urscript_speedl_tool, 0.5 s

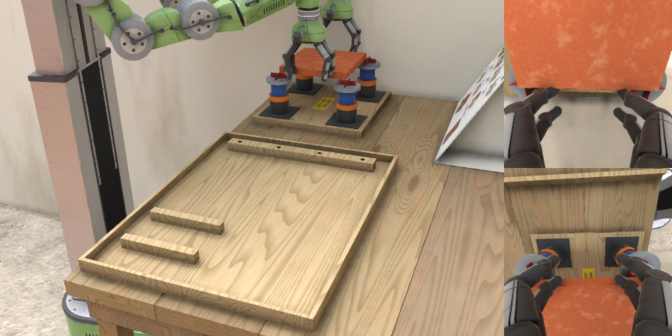R 131 556 1642, 0 100 1, -90 0 43, 84, tips 18 -50 147, 18 50 146, -18 50 147, -18 -51 147. L 236 556 1864, 0 100 0, -90 0 43, 85, tips 18 50 147, 18 -50 147, -18 -50 147, -18 50 147. Base. Camera 1515, -2 46 89, 100 5 0

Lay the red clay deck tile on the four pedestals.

speedl(in_tool([0.001, 0.000, 0.024, 0.00, 0.00, 0.00]), a=5) # right
rq_move(83) # right
set_thumb([0.000, 0.000, 0.000]) # right
set_index([0.000, 0.000, 0.000]) # right
set_middle([0.000, 0.000, 0.000]) # right
set_ring([0.000, 0.002, -0.003]) # right
speedl(in_tool([-0.001, 0.001, 0.025, 0.00, 0.00, 0.00]), a=5) # left
rq_move(78) # left
set_thumb([0.000, 0.000, 0.000]) # left
set_index([0.000, 0.000, 0.000]) # left
set_middle([0.000, 0.000, 0.000]) # left
set_ring([0.000, 0.000, 0.000]) # left
set_base([0.000, 0.000, 0.000])
